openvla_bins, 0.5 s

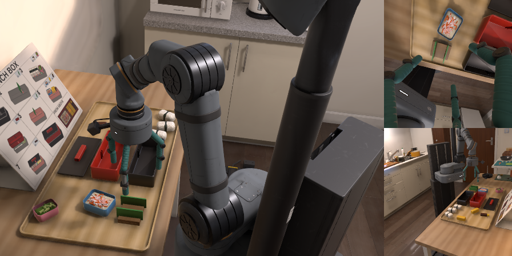R -157 123 1033, -7 80 60, -79 -40 45, 128. Base. Camera 1672, 7 -80 -59

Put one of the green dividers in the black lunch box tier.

127 141 138 128 128 128 255 128 128 128
